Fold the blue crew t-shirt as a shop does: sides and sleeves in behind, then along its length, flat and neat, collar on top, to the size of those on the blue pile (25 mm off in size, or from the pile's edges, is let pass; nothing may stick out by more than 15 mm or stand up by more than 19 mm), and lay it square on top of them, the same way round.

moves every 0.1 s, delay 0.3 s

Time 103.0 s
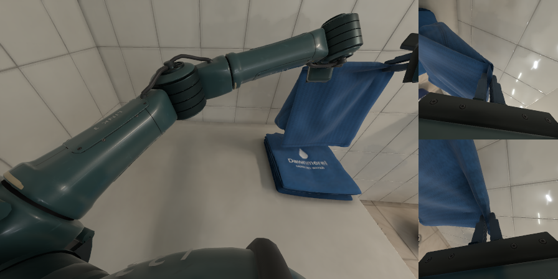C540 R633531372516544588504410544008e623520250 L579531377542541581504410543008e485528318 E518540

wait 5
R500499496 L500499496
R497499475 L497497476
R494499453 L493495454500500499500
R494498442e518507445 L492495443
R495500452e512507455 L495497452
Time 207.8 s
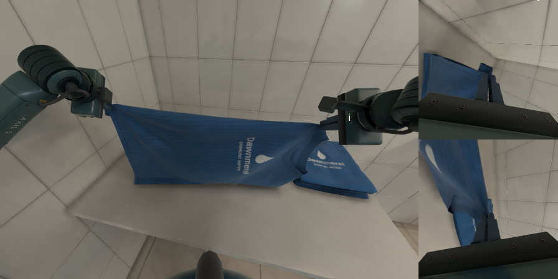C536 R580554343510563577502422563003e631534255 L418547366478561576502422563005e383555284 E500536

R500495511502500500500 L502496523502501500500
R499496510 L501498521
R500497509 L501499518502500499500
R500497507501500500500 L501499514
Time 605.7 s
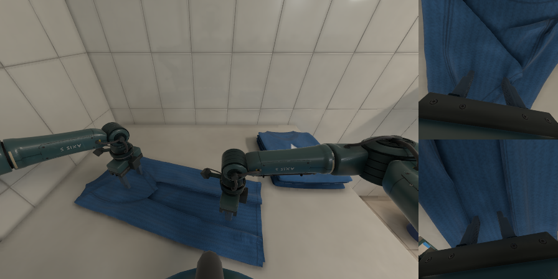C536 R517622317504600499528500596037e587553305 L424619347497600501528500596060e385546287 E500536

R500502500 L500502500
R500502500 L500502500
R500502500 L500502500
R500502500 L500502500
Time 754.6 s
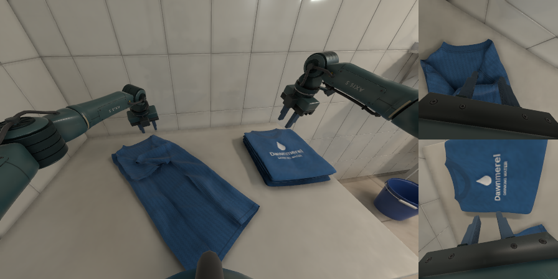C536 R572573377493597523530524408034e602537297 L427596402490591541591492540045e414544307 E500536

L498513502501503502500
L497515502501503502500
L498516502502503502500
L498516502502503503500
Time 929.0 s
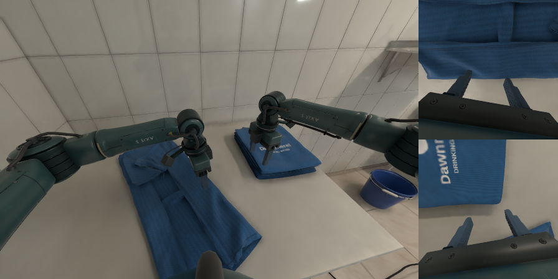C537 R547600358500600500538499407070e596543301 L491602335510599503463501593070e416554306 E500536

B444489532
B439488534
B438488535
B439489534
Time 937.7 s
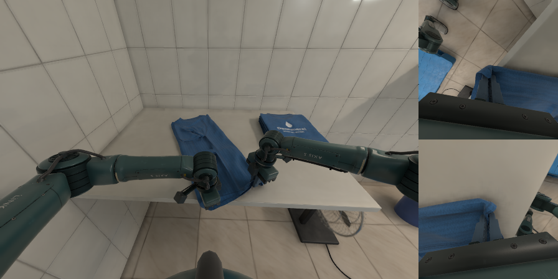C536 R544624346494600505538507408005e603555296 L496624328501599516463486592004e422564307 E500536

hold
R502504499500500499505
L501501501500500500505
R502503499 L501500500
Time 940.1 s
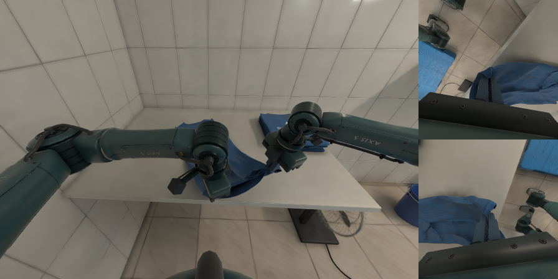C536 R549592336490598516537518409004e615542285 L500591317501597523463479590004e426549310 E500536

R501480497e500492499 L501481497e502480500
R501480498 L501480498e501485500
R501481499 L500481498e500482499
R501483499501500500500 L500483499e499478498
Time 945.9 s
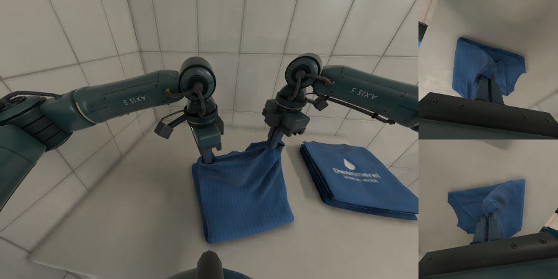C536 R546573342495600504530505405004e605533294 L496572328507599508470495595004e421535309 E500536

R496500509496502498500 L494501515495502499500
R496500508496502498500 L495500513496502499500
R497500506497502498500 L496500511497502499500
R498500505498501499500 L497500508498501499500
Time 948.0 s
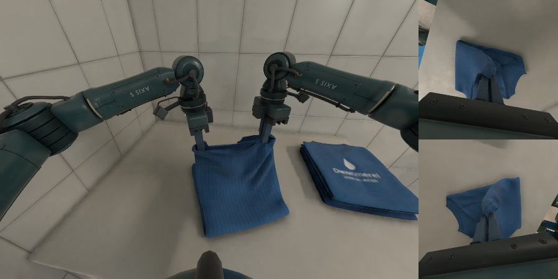C536 R543574350500600492525493403004e594532302 L492573339510599495476507597004e421538309 E500536

R498513507498501500500 L498513506
R498515507 L498515507498500500500
R498515507499500499500 L498515508
R498516508498500499500 L498516508498500499500
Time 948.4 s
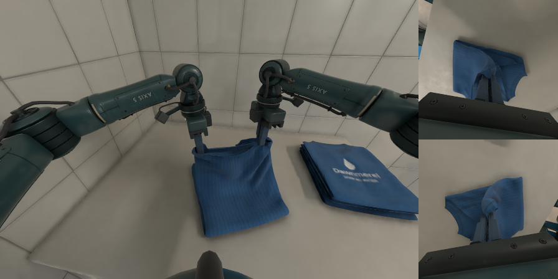C536 R542579352500600490524490403004e592534303 L491578342511599493476510597004e421541309 E500536

R498517508498500500500 L498516508
R498517509498500500500 L498517509498500500500
R497518509498500499500 L498518509498500500500
R498518509 L498518509
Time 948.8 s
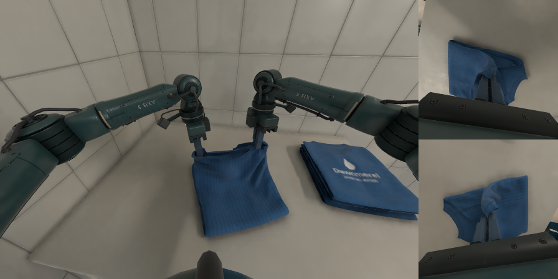C536 R541586355501599488524488404004e589538305 L490585345512599490476512596004e422544310 E500536

R498517509499500499500 L497518509498500499500
R498517509498500500500 L498516509
R497517509 L498516509
R497516509499500500500 L498516508499500500500
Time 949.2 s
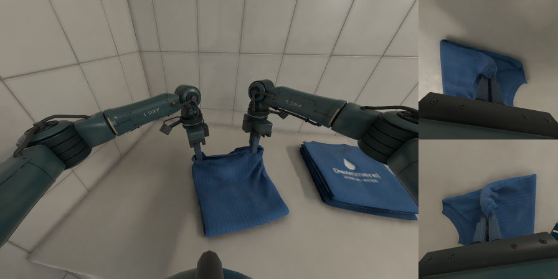C536 R540594360502599485524485404004e583541308 L489593350512598487476515596004e424548310 E500536

R498515509499500499500 L498516508
R498514508 L498514508499500500500
R498513507499500500500 L498513507
R499512507499500500500 L498512507499500499500
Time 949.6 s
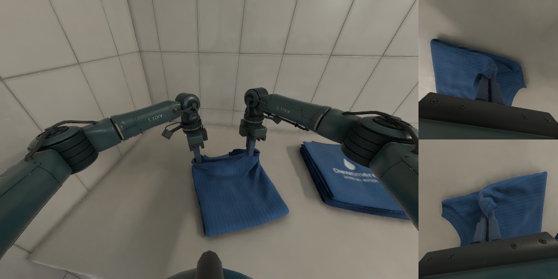C536 R539601364502598483524483404004e577544310 L488600353512598486476517596004e426551310 E500536

R498510506 L498510506
R498509505 L499508505
R499507504 L499507503
R500504502499500500500 L500504502
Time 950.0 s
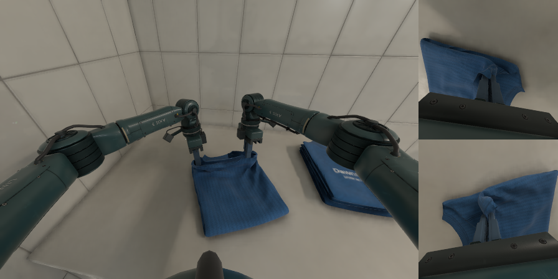C536 R539606367503598482524482405004e572547311 L487605356513598484476518595004e428553310 E500536

L500501501
hold
L500499500499500500500
hold
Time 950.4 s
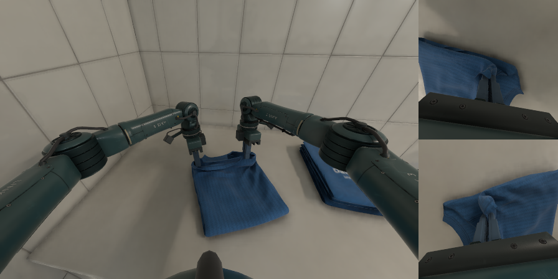C536 R538608368503598481524481405004e570548311 L487607357513598484476518595004e429554310 E500536

hold
hold
hold
hold
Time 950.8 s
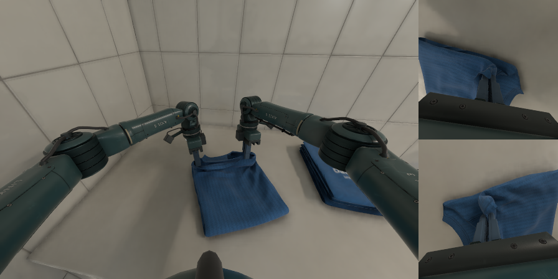C536 R538608368503598481524481405004e570548311 L487607357513598484476519595004e430554310 E500536

hold
R500501501 L499502501
R499503503501500500500 L499504502501500500500
R498505504 L500506503502500501500
R499506505502500500500 L499506504
R499507506502500500500 L499507505502500500500
R499508506502500500500 L498508505502500500500
R498508507502500500500 L498508505502500501500
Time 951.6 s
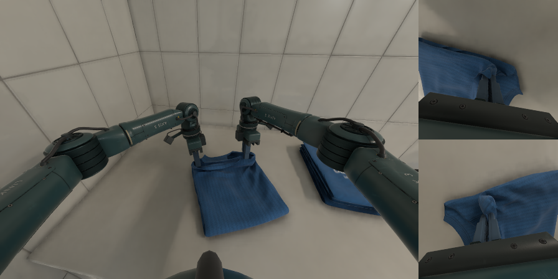C536 R538610369502598482524482405004e568549311 L487609359512598485476517596004e430554310 E500536

R498508507502500501500 L499508506502500501500
R498508506502500501500 L499508506502500501500
R498507506502500500500 L498508505502500500500
R499507506502500500500 L499507505502500500500
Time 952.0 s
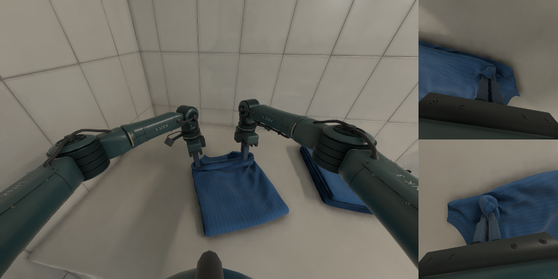C536 R537613372502599485524485404004e565550312 L486612361512599488476514596004e431556310 E500536

R499506506502500500500 L499506505
R499505505 L500505504501500500500
R499504503501500500500 L499504503
L499502502501500500500
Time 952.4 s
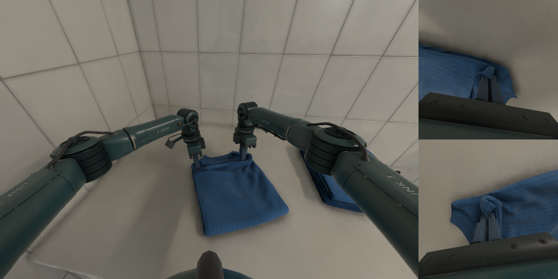C536 R537616374502599488524488404004e562552312 L485616363511599491476512596004e432557310 E500536

R500501501
hold
L499500500
hold
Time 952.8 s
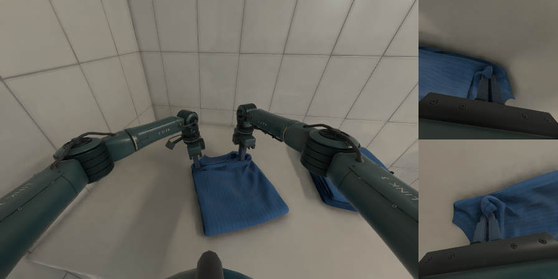C536 R536618376502599490524489403004e561552312 L485617364511599492476510596004e432557310 E500536

hold
hold
hold
hold
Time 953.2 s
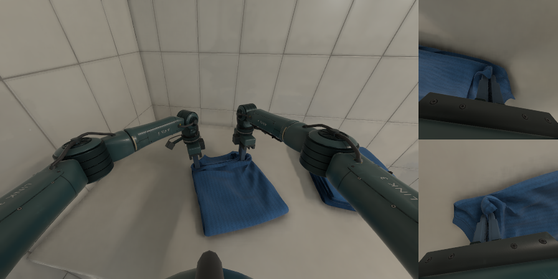C536 R536618376502599489524489403004e560552312 L485617364511599492476510596004e432557310 E500536

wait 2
R499501503502499501500 L499501503502500501500
R497502507504499502500 L499502505503500501500
R497502507503500502500 L499502505503500501500
R498501505502500501510 L499502504503500501510
R499501504503500501508 L499501504503500501508
R500500504503500501510 L499500504502500501510
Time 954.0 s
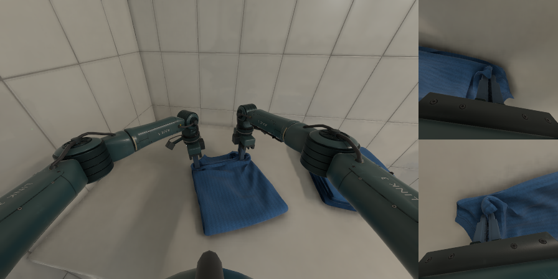C536 R536618378500600493525493403004e560553312 L485618366510599495476507597004e432557310 E500536

R499500504 L499500504502500500500
R498500504502500500514 L499500504502500500515
R498500504503500500500 L499500504502500501500
R500500504 L500500504503500501500
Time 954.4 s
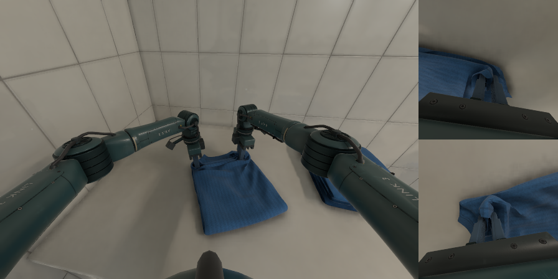C536 R535618380498600496525497403020e561553312 L484618368509600499476503597020e432557310 E500536

R500500504501500501500 L499500503
R499500503 L498500503
R499500502501500500500
R499501502502500500503 L500501502502500500500
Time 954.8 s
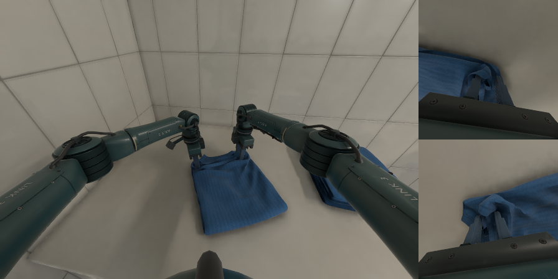C536 R535618381498600499525500403028e560553312 L484618369508600502475500597029e432557310 E500536

R499501504502500500500 L499502504
R499501506502500501500 L498502506502500501500
R498501508503500501497 L499501508503500501500
R498501509504500501500 L498501509504500501500
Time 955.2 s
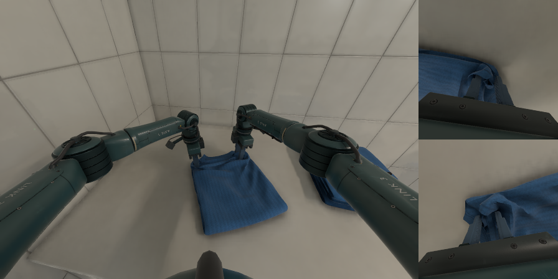C536 R534619383498600502525502403031e560553312 L483618371508600504475498597029e432557310 E500536

R497501509505500501500 L498500509505500501500
R497500510505500501500 L498500509505500501500
R498499510505500501500 L497500509505500501500
R497499510505500501500 L497499508504500501500
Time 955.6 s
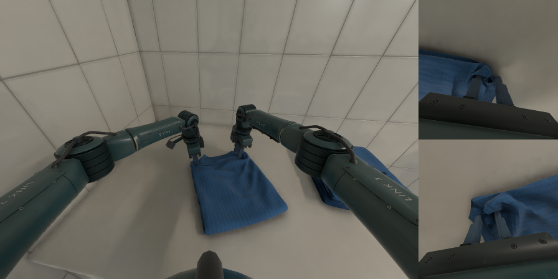C536 R533619386496600507525508403028e558553312 L483618374506599510475492597029e433556310 E500536

R498498510504500501503 L498497508504500501500
R497496509504500501500 L498496509505500501500
R497493509504500501500 L498494508504500501500
R498490508503500501500 L498490507502500501500
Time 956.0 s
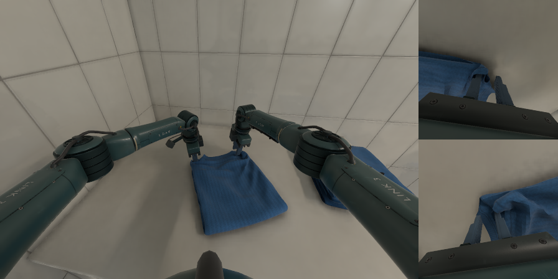C536 R532619391495599514525515404031e556553312 L482618378505599516476485596029e433556311 E500536

R498486506502500501500 L499487506502500501500
R499483505502500501500 L499484505502500500500
R500481503 L499481502502500500500
R501479500 L500478500
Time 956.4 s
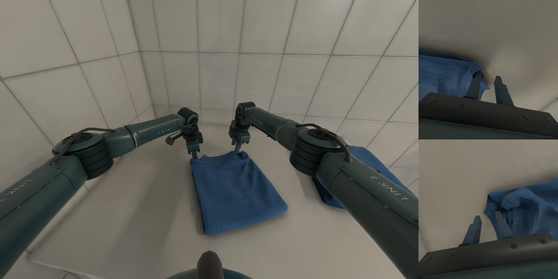C536 R531614394493598519524520405031e555552312 L481614381503598521476480595029e433554311 E500536

R501475497499500499500 L501475499499500500500
R502473495498500499500 L501472496498500500500
R502472493498500500500 L502471493497500500500
R503472490498500500500 L502472490497500499500
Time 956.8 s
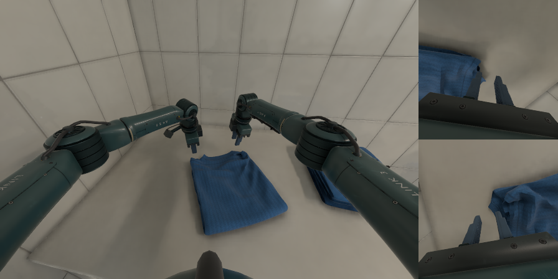C536 R531605394493598519524520405031e558547312 L481604381503597522476479595029e432549311 E500536

R504474487497500499500 L504475488497500499500
R504477486495500499500 L503477487496500499500
R503481486495500499500 L504481486495500499500
R503485486496500499500 L503485486495500499500
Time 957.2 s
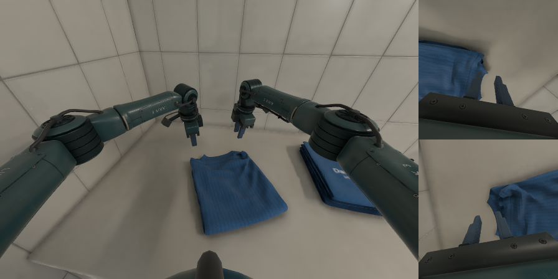C536 R533593390494599516524517405031e564540312 L482592377504598518476483596029e430543311 E500536

R503489488496500499500 L503489488496500499500
R503493492497500499500 L502493492
R501497496 L501497496499500500500
hold
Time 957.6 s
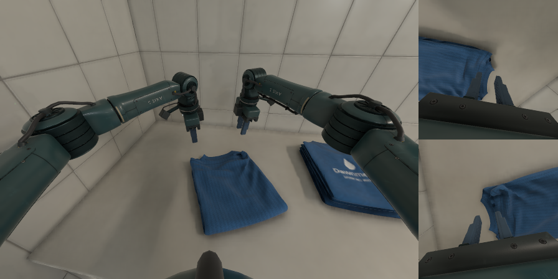C536 R534586384495599509524510404031e568537311 L483585371506599512475490596029e429540311 E500536

hold
hold
R498511495499500500495 L499510500499500500495
R497522490 L499519500499500499500
R497526489499500500495 L498523500499500499495
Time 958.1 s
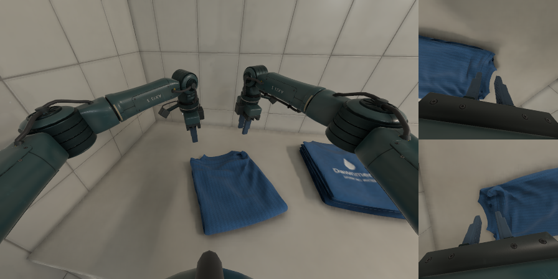C536 R534585383496600508525509404031e569536311 L484584370506599511475491597029e429540311 E500536

R498523489499500500495 L497521500
R498522490 L497519499500500500496
R498522491499500500495 L498519499
R498520493 L498519500
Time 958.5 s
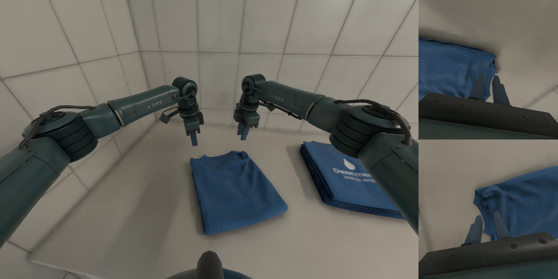C536 R533593379496600507525508403021e573541310 L483592370507599509475493597019e428544311 E500536

R498519493 L498518500
R498518495 L499516500
R499518496 L499516499499500500500
R500517497 L499515499
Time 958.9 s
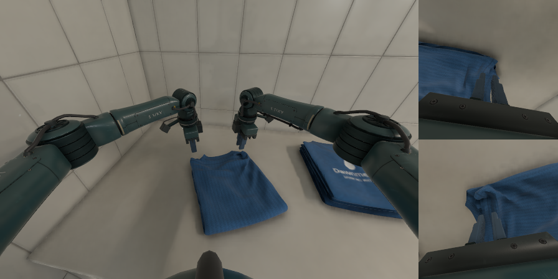C536 R532603376496600506525507403016e576545310 L482600370507599509475493597015e427548310 E500536

R500517497500500500497 L499513500
R500516497 L500513500
R499515498 L500513499
R499514499 L500512500
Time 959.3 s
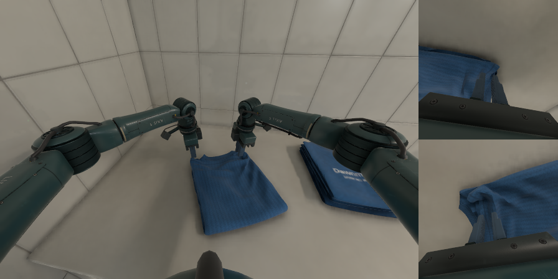C536 R532610374496600506525507403016e577549309 L481607370507599509475493597015e427551310 E500536

R500511500 L499512500
R502509502 L499511500
R504508503 L500510500
R505505505 L500509500
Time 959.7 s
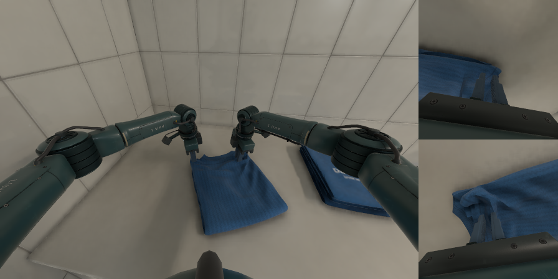C536 R532617373496600506525507403013e576552309 L481612370507599509475493597015e427554310 E500536

R506502506 L500509500
R506501506 L500508500
R506501507 L500507499
R507500508501500499500 L500506500
